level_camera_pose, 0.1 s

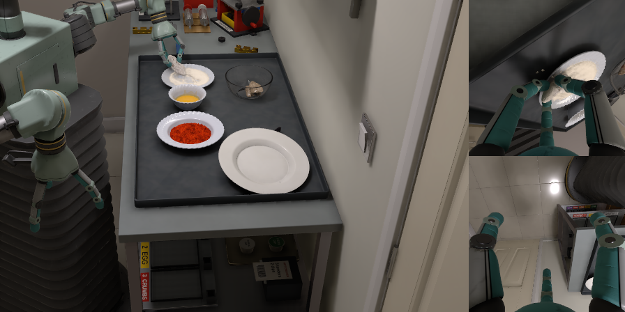R -345 878 1019, 0 100 0, 45 0 89, 142, tips 0 -82 147, 71 41 147, -71 41 147. L -196 1071 2066, 30 88 -36, 95 -24 21, 17, tips 0 23 147, 3 -1 145, -21 -12 147. Base. Camera 1108, 2 59 81, 100 -3 0
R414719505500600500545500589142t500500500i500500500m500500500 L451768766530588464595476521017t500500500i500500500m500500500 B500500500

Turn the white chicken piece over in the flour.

L452760766525592471596479517002t500496499i497501498m505504498
